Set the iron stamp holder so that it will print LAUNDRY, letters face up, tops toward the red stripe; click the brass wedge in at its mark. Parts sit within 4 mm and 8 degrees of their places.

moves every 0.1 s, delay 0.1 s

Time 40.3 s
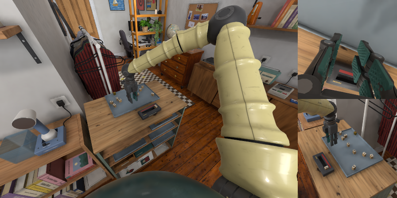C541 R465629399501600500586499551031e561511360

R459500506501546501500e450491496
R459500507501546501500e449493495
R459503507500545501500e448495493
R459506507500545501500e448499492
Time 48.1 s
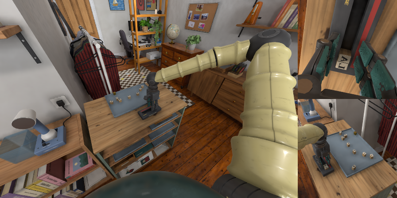C541 R506636391500600500446500584038e608525354

R488475539499520500500e484493505
R484485553500530500500e472496511
R482493560500536500500e464499515
R482497561500539500500e459501517
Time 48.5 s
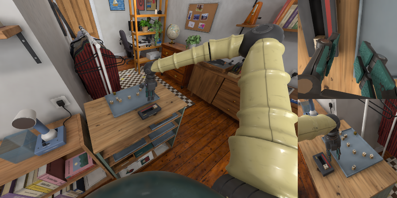C541 R500629411500600499484501599038e597523358

R482499562501540500500e457503517
R482500562501541500500e455507517
R482500562501541500500e453510517
R482500562501540500500e451514516
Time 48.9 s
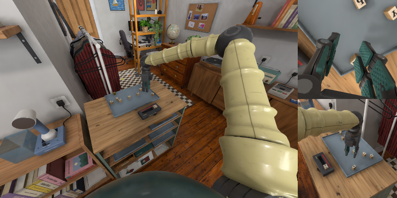C541 R493628438500600499543501590038e578527366

R482502562502540499500e448519516
R483505561502541499500e447525515
R485510554501538500500e450530514
R488515543501533500500e456531511
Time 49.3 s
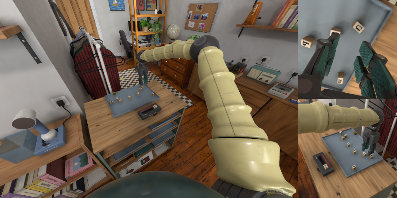C541 R486630461500600499582500557038e560534371

R491518529502525500500e470526507
R495517514502515500500
R499512505501507500500
R501505501501503500500
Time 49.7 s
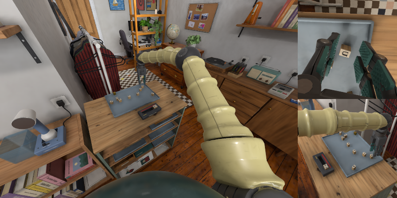C541 R483637472500600499596500528038e546546375

hold
R500500500
hold
R500504500
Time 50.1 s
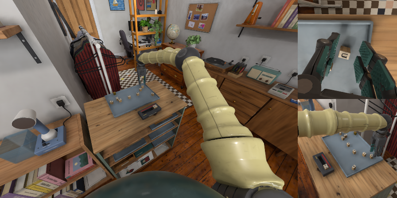C541 R483637472500600500596500527038e546546375

R499510501
R499514501
R499513500
R499509500
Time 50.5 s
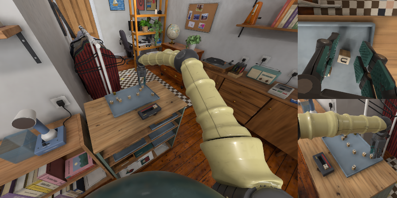C541 R483642472500600500596500527038e545548375

hold
hold
R500499499500500499462
hold
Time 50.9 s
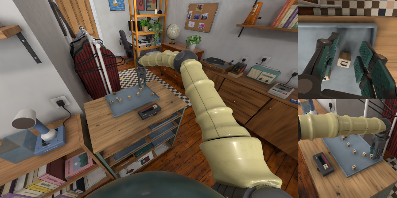C541 R483643472500600500596500527035e545550375

hold
hold
hold
hold
R500490500
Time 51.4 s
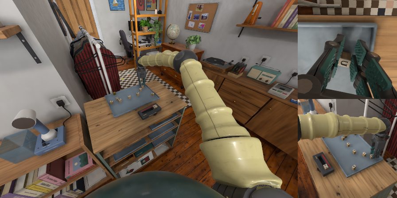C541 R483643472501600500596499527021e544550375

R500479498501499500500
R502467489501494500500
R505462475500488500500e526464491
R510469459500479499500e540459487
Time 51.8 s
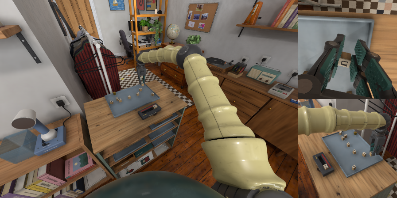C541 R483634469501600501594499533021e547543374

R514482445500470498500e548460484
R515492437500463498500e550465482
R515496434500460498500e550473482
R515499433500458498500e550480482
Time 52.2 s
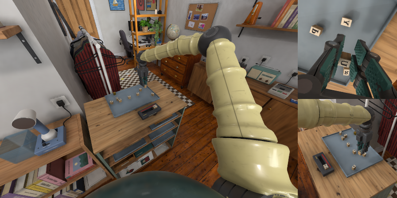C541 R490626442502600505564495577021e572523365

R515500434500458499500e548485482
R516501434501458499500e548489481
R516501434501457499500e547493481
R515501434501457500500e545498482
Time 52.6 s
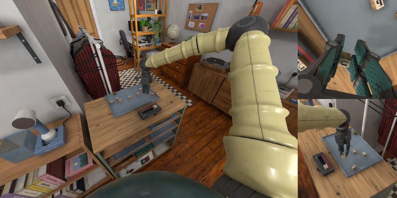C541 R497627414500600508507492599021e592517357

R514503436501458500500e543502483
R513507444500462500500e537506486
R510510455500468500500e528510491
R506513471500478500500
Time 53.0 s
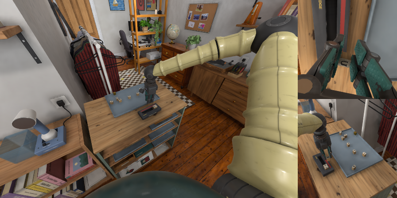C541 R502629390495599509453489588021e608519351

R503514485499488500500
R501510494499495500500
hold
R500500499
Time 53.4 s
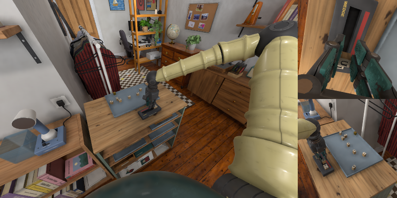C541 R503633386494599508444490582021e609521351

hold
R500501500
R499506500500501501500
R499511499499501502500
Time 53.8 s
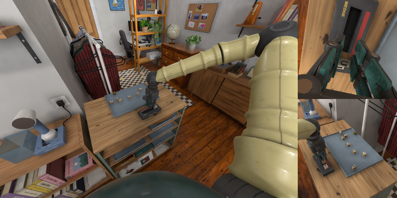C541 R503634386493599508444490582021e609521351

R499512499
R500511500
R500507499
R501504498
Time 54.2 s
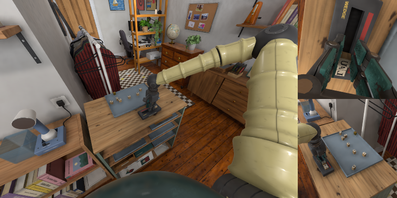C541 R503639386492599507445490583021e609523352

R502503501497501498500
R502504504494501496500
R502505504494500495500
R501505503495500497500
